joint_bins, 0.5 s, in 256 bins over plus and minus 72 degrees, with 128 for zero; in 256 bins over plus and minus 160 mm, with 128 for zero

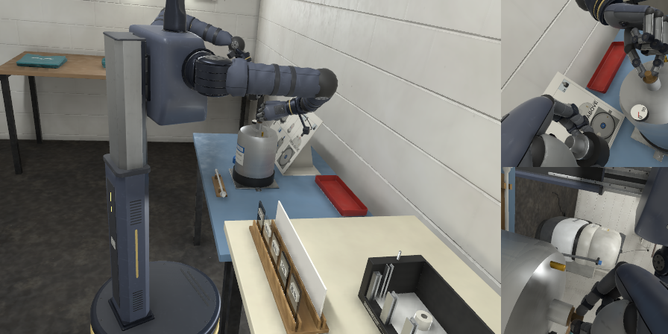R joints 91 26 -117 82 -11 66 0, 455 31 998, 4 87 -50, -100 4 0, 0, tips 15 36 124, 16 55 125, 7 44 70, -10 40 62, -21 40 56. L joints 116 56 -123 109 107 -39 -11, 518 186 1057, 0 0 -100, -57 82 0, 34, tips 15 -22 124, 24 -71 125, 6 -71 125, -10 -42 56, -22 -42 51. Torso joints 750. Base. Camera -510 -1206 1502, 55 72 -42, 82 -56 10

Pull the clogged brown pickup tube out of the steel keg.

132 129 129 131 129 128 131 0 127 119 132 126 137 133 128 128 124 129 129 125 127 128 126 128 128 128 128 128 128 128 52 128 128 128 128 128 128 128 128 128 128 128 128 128 128 128 128 128 128 128
